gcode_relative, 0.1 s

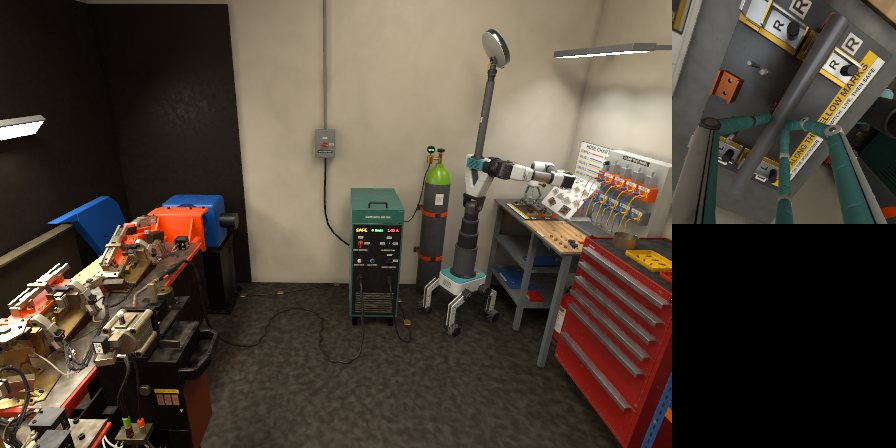R 508 -94 912, 1 2 -100, -88 47 0, 13, tips 0 -29 199, 3 3 199, -4 4 198. Base. Camera -2081 -1892 1830, 43 83 -36, 89 -46 0

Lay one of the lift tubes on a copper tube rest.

G91 G1 X-0.1 Y-0.1 Z-4.0 A0.0 B0.0 C0.0 S24.6
